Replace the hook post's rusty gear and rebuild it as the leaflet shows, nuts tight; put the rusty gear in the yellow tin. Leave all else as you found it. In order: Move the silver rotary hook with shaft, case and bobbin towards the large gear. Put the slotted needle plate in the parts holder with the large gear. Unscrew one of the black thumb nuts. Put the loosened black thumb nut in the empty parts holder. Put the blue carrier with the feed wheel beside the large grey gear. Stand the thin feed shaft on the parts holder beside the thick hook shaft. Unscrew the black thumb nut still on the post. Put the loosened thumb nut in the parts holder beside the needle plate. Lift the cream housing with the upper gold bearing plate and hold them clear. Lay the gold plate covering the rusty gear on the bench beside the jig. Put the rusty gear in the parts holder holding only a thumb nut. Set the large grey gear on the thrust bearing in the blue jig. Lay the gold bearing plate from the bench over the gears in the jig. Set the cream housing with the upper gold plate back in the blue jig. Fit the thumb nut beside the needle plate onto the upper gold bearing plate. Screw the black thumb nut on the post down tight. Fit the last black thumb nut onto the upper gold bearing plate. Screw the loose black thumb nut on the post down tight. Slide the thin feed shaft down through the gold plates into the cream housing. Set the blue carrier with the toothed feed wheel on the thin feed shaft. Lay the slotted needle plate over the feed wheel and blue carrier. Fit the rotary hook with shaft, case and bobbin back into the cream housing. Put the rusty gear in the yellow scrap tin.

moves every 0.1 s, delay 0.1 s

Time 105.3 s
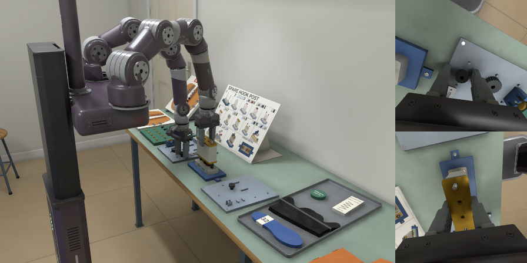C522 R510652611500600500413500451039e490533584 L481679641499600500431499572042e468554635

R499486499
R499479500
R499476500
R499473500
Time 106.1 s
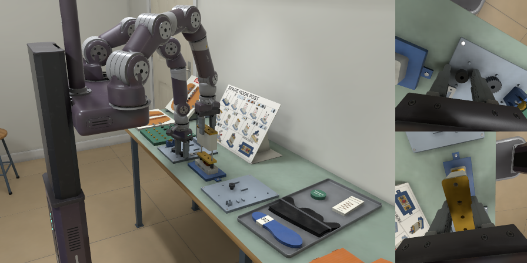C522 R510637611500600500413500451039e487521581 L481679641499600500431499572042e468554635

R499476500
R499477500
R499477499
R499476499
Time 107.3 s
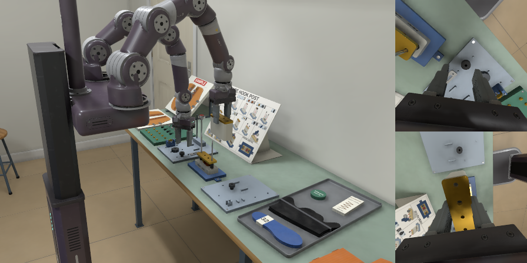C522 R528621589500600500413500451039e495508563 L485662639499600501406499535052e467538631

R535497454 L511475492500458500500
R535497455 L511475492500459500500
R536498454 L511475490499458500500
R536498454 L513474487499458500500
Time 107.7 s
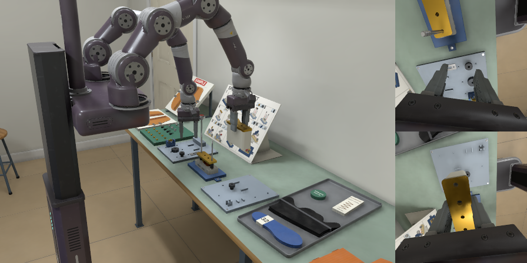C522 R544622570500600500413500451039e504510552 L490651635499600500403499476052e466529627

R535498454 L517474482500460500500
R534497456501500499500 L523477471500471500500
R532497459 L529482461500484500500
R525497467 L530489456499500500500
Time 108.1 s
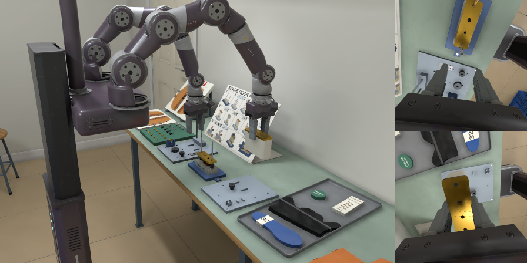C522 R558622552500600501413501451039e511514540 L500642624499600501422500438052e467524618

R517497477 L527496457499511500500
R508496490 L520500467499514499500
L512500478499511499500
L504499490
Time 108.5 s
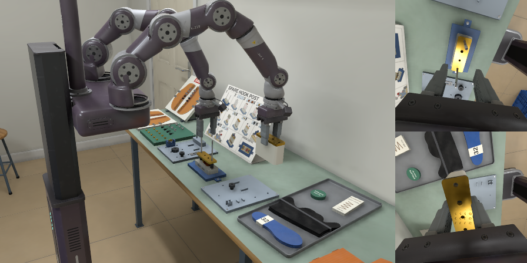C522 R564622546501600501413501451039e513516537 L510641610499600501413499450052e471527609

L500499497
L499499500500501500500
hold
hold
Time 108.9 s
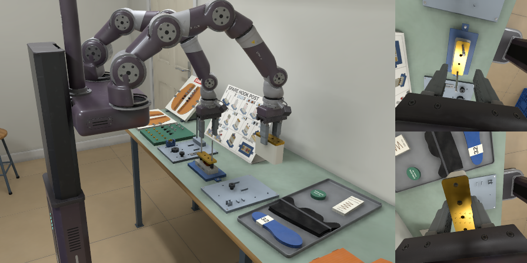C522 R563622546501600501413501451039e513516537 L510641609499600501412499452052e471527608

hold
hold
hold
L497499501
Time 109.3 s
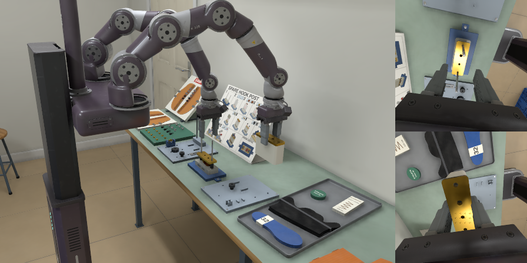C522 R563622546501600501413501451039e513516537 L510641609499600501412499452052e471527608

R497495502 L497499502
L497499502
hold
hold
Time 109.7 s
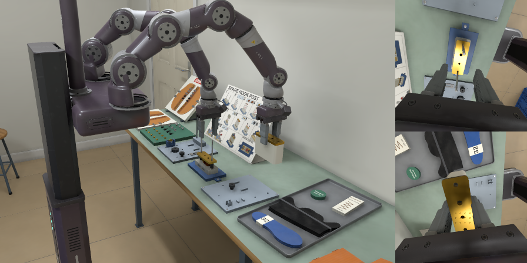C522 R563622546501600501413501451039e513516537 L510641609499600500412499452052e471527608

L498500500
L498508501
L498518501
L498530501
L498539501
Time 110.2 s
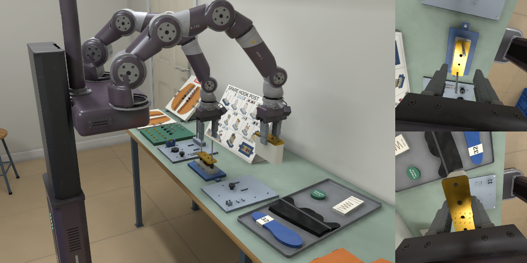C522 R563622546501600501413501451039e513516537 L510647610499600500412499452052e473533608

L498542501
L498540500
L498530500
L498520500
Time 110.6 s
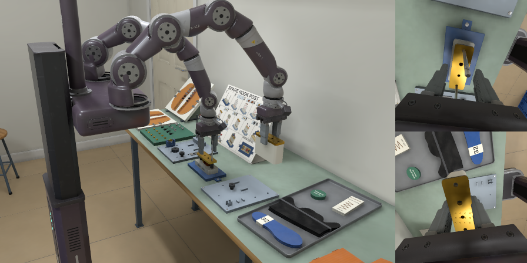C522 R563622546501600501413501451039e513516537 L510664610498600500412498452052e476548608

L498509500
L498503500
hold
hold
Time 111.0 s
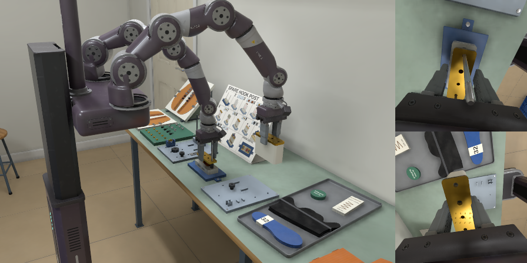C522 R563622546501600501413501451039e513516537 L510668609498600500412499452052e476550608

L499498501500500499460
L499498501500500499460
L497499500500500500461
hold
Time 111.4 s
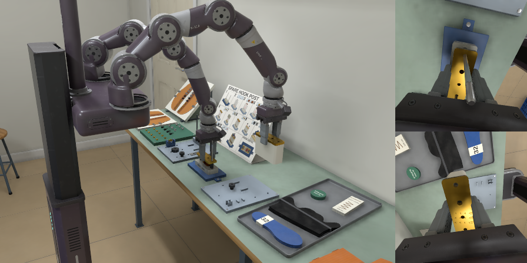C522 R563622546501600501413501451039e513516537 L510668610499600500412499452039e476550608

hold
hold
L498490500
L498481500
L498472500
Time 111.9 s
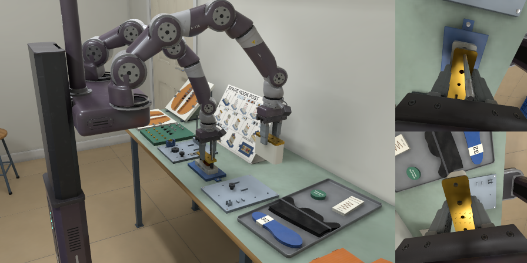C522 R563622546501600501413501451039e513516537 L510665610499600500412499452039e476547608

L498467500
L498464500
L498464500
L498465501
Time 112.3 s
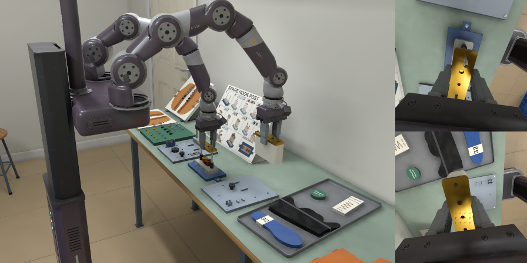C522 R563622546501600501413501451039e513516537 L510651610499600500412500452039e473535608

L498466501
L498465500
L497467499
L486479494
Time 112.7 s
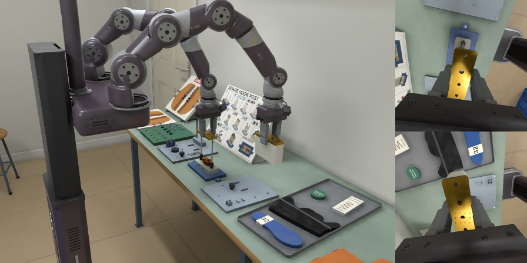C522 R563622546501600501413501451039e513516537 L510637609499600501412500452039e469524608

L474494487
L466513483
L465526483
L472538488
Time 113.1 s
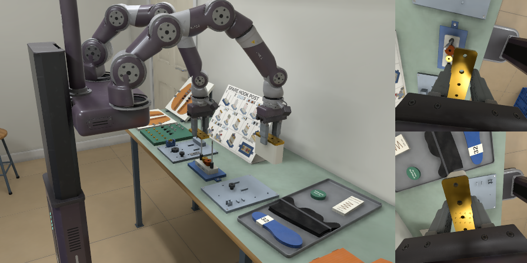C522 R563622546501600501413501451039e513516537 L498642603499600501412500452039e467522604

L481545492
L487549495
L487550496
L488549495
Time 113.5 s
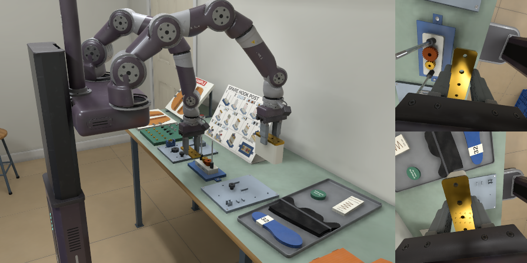C522 R563622546501600501413501451039e513516537 L492662600499600500412499452039e471539601

L488547495
L491541497
L496531499
L498519500
